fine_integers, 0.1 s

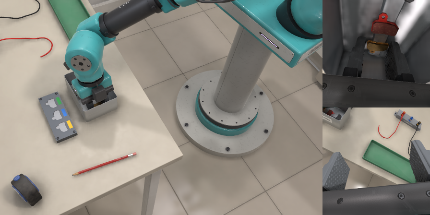R 508 -230 259, 89 6 -45, 29 -85 45, 94. L 758 1 22, 1 19 -98, -100 7 0, 32. Camera 1008 496 873, -39 -38 -84, -78 62 8
50754,-23021,25900,23813,7320,14889,9400,75824,56,2181,-20395,21977,1940,3245

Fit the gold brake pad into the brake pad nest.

50754,-23021,25899,23813,7321,14889,9400,75825,55,2178,-20395,21977,1940,3023
